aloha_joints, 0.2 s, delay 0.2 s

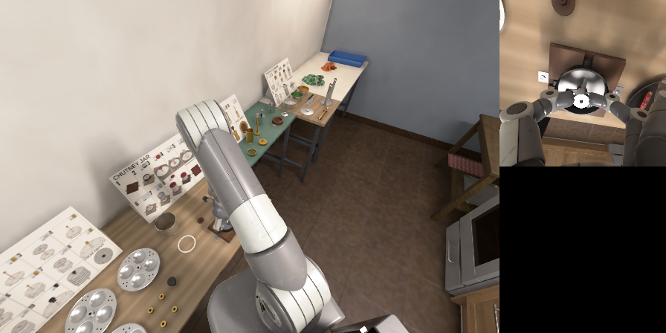R joints -10 51 -9 118 -146 -15 -150, 498 17 50, -1 0 -100, 63 -78 0, 19, tips 0 -25 157, 30 123 159, 0 18 160, -30 123 159. Torso joints 926. Base. Camera 11 122 974, 61 -30 -74, -44 -90 0
[-0.177, 0.897, -0.149, 2.057, -2.553, -0.267, -2.611, 0.13, 0.000, -0.025, 0.157, 0.030, 0.123, 0.159, 0.000, 0.018, 0.160, -0.030, 0.123, 0.159, 0.926, 0.000, 0.000, 0.000]

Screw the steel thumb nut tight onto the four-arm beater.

[-0.251, 0.909, -0.233, 2.062, -2.288, -0.303, -2.215, 0.02, 0.000, -0.015, 0.153, 0.030, 0.110, 0.169, 0.000, 0.004, 0.153, -0.030, 0.110, 0.169, 0.926, 0.000, 0.000, 0.000]
